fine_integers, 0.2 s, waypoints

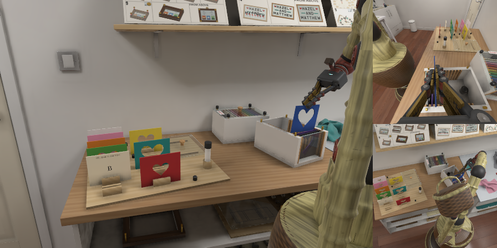R 400 -311 243, 4 79 -61, 100 -4 1, 2. Base. Camera -204 584 487, 83 -46 -32, -48 -87 0
39961,-31138,24300,-17105,-16460,-8570,197,0,0,0

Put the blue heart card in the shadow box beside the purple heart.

39907,-31121,23807,-17153,-16560,-8562,3,25,4,3
